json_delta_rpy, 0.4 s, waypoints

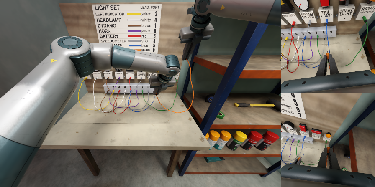R 732 -271 349, 57 -12 -81, -1 -99 14, 10. L 680 -107 133, 56 8 -83, 12 -99 -1, 11. Base. Camera 146 -2 448, 86 0 -51, -1 -100 0

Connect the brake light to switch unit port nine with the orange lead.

{"right": {"position": {"x": 0.1, "y": 0.0, "z": 0.0}, "grip": 0.00}, "left": {"position": {"x": 81.1, "y": -55.7, "z": -39.2}, "rotation": {"roll": -0.4, "pitch": -0.3, "yaw": -8.0}, "grip": 0.00}, "base": {"forward": -0.1, "left": 0.0, "turn_left": 0.0}}
